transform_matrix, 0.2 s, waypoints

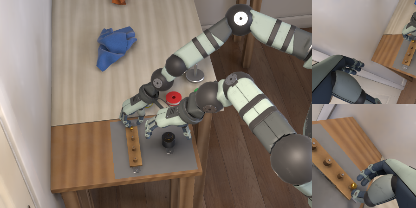R 646 -81 53, 0 0 -100, 93 37 0, 18, tips 13 25 104, 20 55 105, 5 55 105, -9 34 55. L 478 129 319, 0 0 -100, -100 0 0, 81, tips 13 10 103, 18 -89 104, 3 -89 105, -11 -90 102. Base. Camera 309 871 1327, 17 -63 -76, -97 -24 -2
right matrix: -0.368 0.930 0.003 0.646 0.930 0.368 0.001 -0.081 0.000 0.003 -1.000 0.053; gripper: 0.018; thumb: 0.013 0.025 0.104; index: 0.020 0.055 0.105; middle: 0.005 0.055 0.105; ring: -0.009 0.034 0.055
left matrix: 0.000 -1.000 -0.001 0.478 -1.000 0.000 0.001 0.129 -0.001 0.001 -1.000 0.319; gripper: 0.081; thumb: 0.013 0.010 0.103; index: 0.018 -0.089 0.104; middle: 0.003 -0.089 0.105; ring: -0.011 -0.090 0.102
base: 0.000 0.000 0.000

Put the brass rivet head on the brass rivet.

right matrix: -0.367 0.930 0.007 0.651 0.930 0.367 0.001 -0.082 -0.001 0.007 -1.000 0.050; gripper: 0.019; thumb: 0.013 0.023 0.104; middle: 0.005 0.056 0.105
